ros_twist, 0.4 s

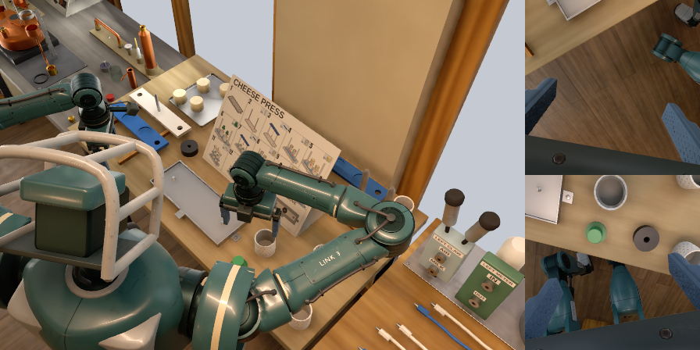R 333 -172 232, -1 0 -100, -5 -100 0, 110. L 418 218 284, -1 0 -100, -95 -31 1, 110. Base. Camera -266 -354 1213, 60 15 -78, 25 -97 0

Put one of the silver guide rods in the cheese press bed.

right_twist: {linear: {x: 0.000, y: 0.000, z: 0.000}, angular: {x: 0.00, y: 0.00, z: 0.00}}
right_gripper: {position: 0.110}
left_twist: {linear: {x: 0.001, y: 0.000, z: 0.000}, angular: {x: 0.00, y: 0.00, z: 0.00}}
left_gripper: {position: 0.110}
cmd_vel: {linear: {x: 0.221, y: 0.016}, angular: {z: 0.454}}
